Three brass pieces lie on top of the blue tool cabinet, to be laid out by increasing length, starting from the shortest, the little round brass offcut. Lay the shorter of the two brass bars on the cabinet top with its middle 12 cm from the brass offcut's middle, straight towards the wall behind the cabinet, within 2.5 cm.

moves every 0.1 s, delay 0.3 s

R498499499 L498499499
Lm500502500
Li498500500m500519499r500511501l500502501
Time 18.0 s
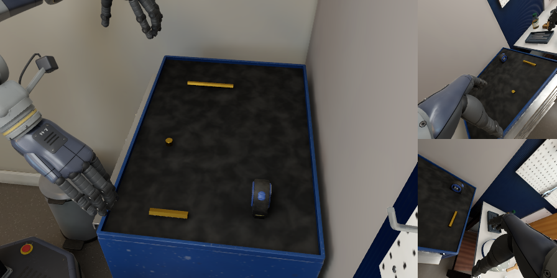C544 R446626351500600500592500460096t515488623i521606624m504606625r487607622l472604602e370629378 L454601443500600500408500540096t515512623i521394624m504394625r487393622l472396602e395599501

Li496500500m500544485r500542494l502524507
Li495500500m501555462r502564467l506554496
Lm502542456r503551448l507561468
Li498500500m502518468r502524456l504538454
Lm501504487r501504479l502512463
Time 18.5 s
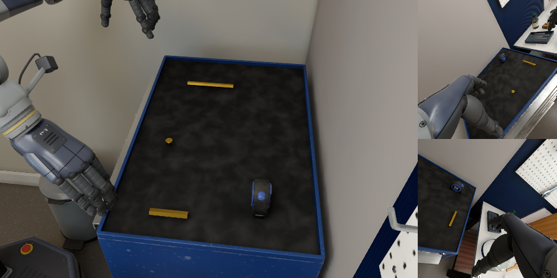C544 R446625351500600500592500460096t515488623i521606624m504606625r487607622l472604602e370629377 L454601443500600500408500540086t515512623i518395624m504427618r487422620l473410608e395599501

Lm501501494l500500483
Lt500499500i500501500m500500496r500499495l501500494
L500501496500502500500t500491501i500509501
L501505491500504500500t500487501i500512501
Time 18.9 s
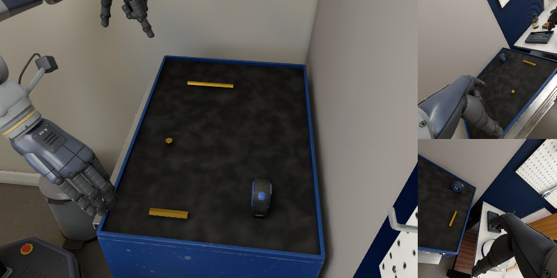C544 R446625351500600500592500460096t515488623i521606624m504606625r487607622l472604602e370629377 L454601443500600500408500540072t515512623i516395624m506456578r490461571l478461563e395599501

L504511482500507500500t500486499i500515495r500500499
L507516473500511500500t500488493i500514489
L509521467500515499500t500487486i500514483
L510524463500517499500t501489485i501511488
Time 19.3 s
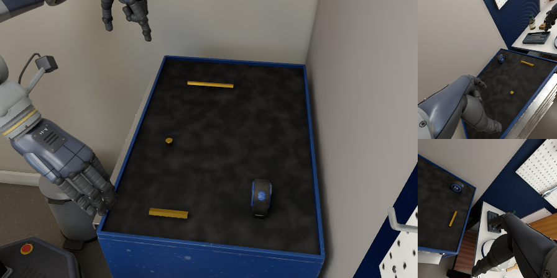C544 R446625351500600500592500460096t515488623i521606624m504606625r487607622l472604602e370629377 L455603440500600500410500544056t515502624i516406625m506456575r490460566l479461559e396600501

L510526461500518500500t501488489i501510494e518514481
L510526460500518500500t501493496i500499500e518514479
L510526460500518499500t500493497i501504498m500500498r500500498l500499499e518514477
L510527461500518499500t500497499i500504499m500500499r500500499l500499500e517514476
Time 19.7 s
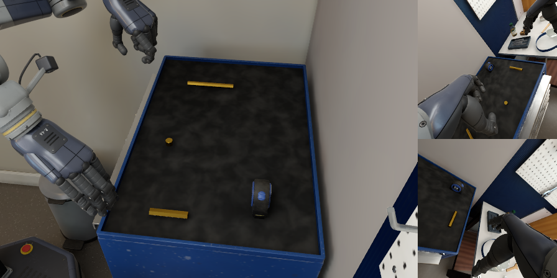C544 R446626351500600500592500460096t515488623i521606624m504606625r487607622l472604602e370629377 L460611427500600500421500561033t516487612i516422609m506456575r490460566l479461559e403606494

L510528462499518500500t500497499e516513475
L510528462499518500500r500500501l500500501
L510528462500517499500
L510529463500517499500t500499500
